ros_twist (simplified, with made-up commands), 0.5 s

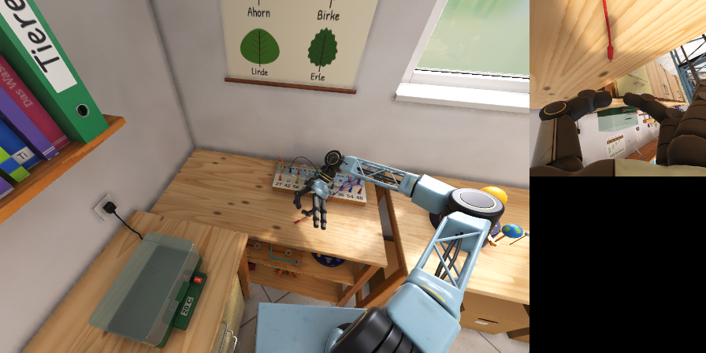R 616 71 101, -48 52 -71, -83 -53 17, 17, tips 0 -21 157, 30 124 157, 0 19 160, -30 125 157. Base. Camera 22 207 933, 70 4 -72, 5 -100 0

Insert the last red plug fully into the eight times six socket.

twist: {linear: {x: 0.000, y: 0.001, z: -0.013}, angular: {x: 0.02, y: 0.02, z: -0.01}}
gripper: {position: 0.017}
thumb: {thumb_x: 0.000, thumb_y: 0.000, thumb_z: 0.000}
index: {index_x: 0.000, index_y: 0.000, index_z: 0.000}
middle: {middle_x: 0.000, middle_y: 0.000, middle_z: 0.000}
ring: {ring_x: 0.000, ring_y: 0.000, ring_z: 0.000}
cmd_vel: {linear: {x: 0.000, y: 0.000}, angular: {z: 0.000}}
